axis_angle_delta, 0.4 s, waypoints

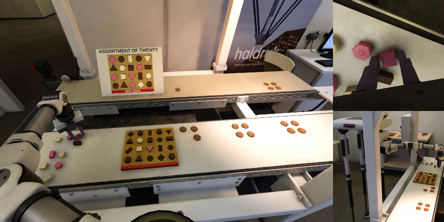R 748 403 21, -1 0 -100, 57 -82 -1, 32. Base. Head -4 42. Camera 253 -6 608, 74 -5 -67, -7 -100 0

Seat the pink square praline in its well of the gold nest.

position: 0.0 0.0 0.6; gripper: 2.0
base: 0.0 0.0 0.0
head: 0.0 0.1
